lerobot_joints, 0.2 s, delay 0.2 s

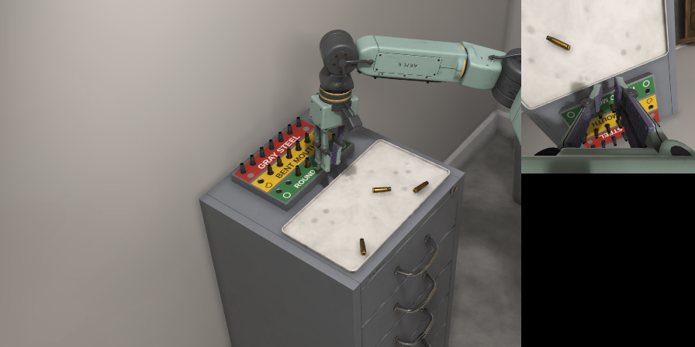R joints 52 92 -76 97 -80 96 -113, 747 2 866, 1 17 -98, 35 92 17, 19. Torso joints 578. Base. Camera -59 950 1998, 54 -50 -68, -74 -66 -10
{"j1.pos": 52.1, "j2.pos": 92.0, "j3.pos": -75.5, "j4.pos": 96.6, "j5.pos": -79.6, "j6.pos": 96.5, "j7.pos": -113.4, "grip.pos": 16, "t1.pos": 578.4, "forward.pos": 0.0, "left.pos": 0.0, "turn_left.pos": 0.0}

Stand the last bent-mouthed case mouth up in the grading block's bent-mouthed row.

{"j1.pos": 58.8, "j2.pos": 96.3, "j3.pos": -77.0, "j4.pos": 108.8, "j5.pos": -79.4, "j6.pos": 99.9, "j7.pos": -143.9, "grip.pos": 16, "t1.pos": 576.9, "forward.pos": -0.1, "left.pos": 0.0, "turn_left.pos": 0.0}
